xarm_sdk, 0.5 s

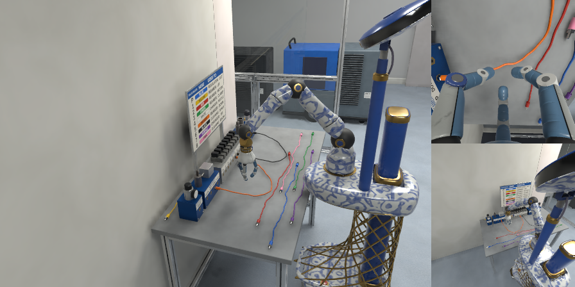R 506 161 944, -1 0 -100, -89 45 1, 33, tips 0 -25 146, 21 12 147, -21 13 147. Base. Camera 21 1644 1928, 36 -82 -45, -93 -37 -7
arm.set_servo_cartesian([505.5, 161.1, 943.6, 179.7, 0.0, -116.9])
arm.set_gripper_position(197)
arm.move_thumb(0.0, -24.6, 146.5)
arm.move_index(20.8, 11.9, 146.9)
arm.move_middle(-21.4, 12.5, 146.7)
base.move(0.0, 0.0, 0.0)

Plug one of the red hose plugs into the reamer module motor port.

arm.set_servo_cartesian([505.5, 163.1, 943.3, 179.7, -0.1, -116.9])
arm.set_gripper_position(199)
arm.move_thumb(0.0, -24.1, 146.5)
arm.move_index(20.9, 11.9, 146.9)
arm.move_middle(-21.3, 12.5, 146.7)
base.move(0.0, 66.6, 0.0)
